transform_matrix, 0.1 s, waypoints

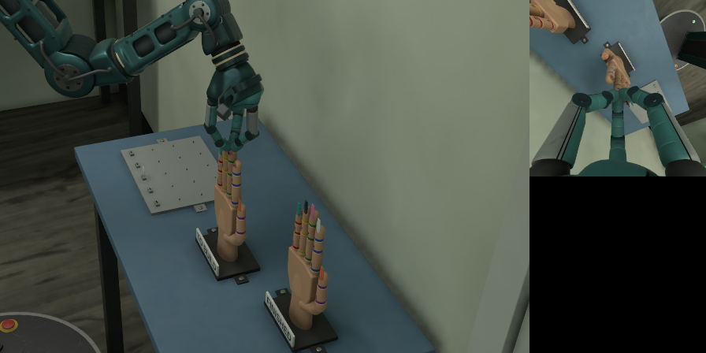R 561 48 277, -2 1 -100, -90 43 2, 0, tips 0 -6 151, 8 4 151, -5 3 151. Base. Camera 905 -1133 1088, -19 79 -58, 96 27 5
matrix: -0.429 -0.903 -0.020 0.561 -0.903 0.429 0.011 0.048 -0.001 0.023 -1.000 0.277; gripper: 0.000; thumb: 0.000 -0.006 0.151; index: 0.008 0.004 0.151; middle: -0.005 0.003 0.151
base: 0.000 0.000 0.000

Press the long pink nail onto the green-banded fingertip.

matrix: -0.421 -0.907 -0.022 0.558 -0.907 0.421 0.010 0.049 0.000 0.024 -1.000 0.291; thumb: 0.000 -0.008 0.151; index: 0.009 0.004 0.151; middle: -0.007 0.004 0.151
